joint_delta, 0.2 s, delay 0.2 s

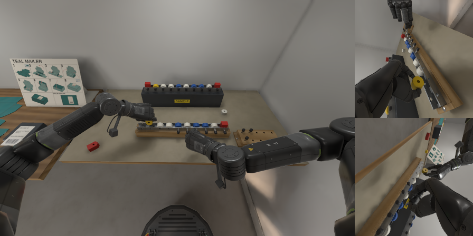R joints 81 45 -111 139 -1 -66 15, 411 -87 124, 84 -21 -51, 17 98 -12, 6, tips 15 35 124, 24 56 125, 6 57 125, -10 43 56, -22 42 51. L joints 58 48 -59 103 78 -54 -55, 517 142 112, 48 -1 -88, 1 100 -1, 17, tips 16 -24 124, 15 -68 125, 7 -45 62, -10 -42 56, -22 -42 51. Torso joints 295. Base. Head 0 45. Camera 93 0 585, 68 0 -73, 0 -100 0

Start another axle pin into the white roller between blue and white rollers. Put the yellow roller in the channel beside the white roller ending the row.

R448303427377336444407494t502517494i498492497m500492497r500500500l500500500 L488500496506475522496484t501482495i503519494m500501501r500500500l500500500 B500500500
